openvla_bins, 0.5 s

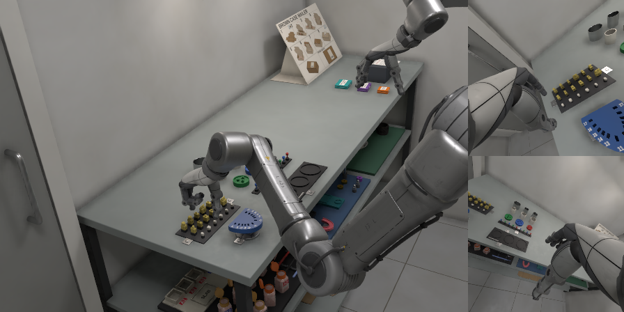R 400 -190 1387, 8 87 48, -72 -29 64, 104, tips 9 -10 133, 25 112 135, 7 113 135, -11 113 131. L -77 134 1284, 8 87 48, 85 19 -50, 38, tips 12 -12 134, 16 -87 135, 7 -47 80, -10 -43 72. Base. Camera 843, -8 -87 -48

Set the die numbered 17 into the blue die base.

128 128 128 128 128 128 255 128 128 128 128 128 128 128 128 128 128 128 128 94 132 194 128 128 128 33 129 118 128 128 142 128 128 128 128 128 128 128 128 128 128
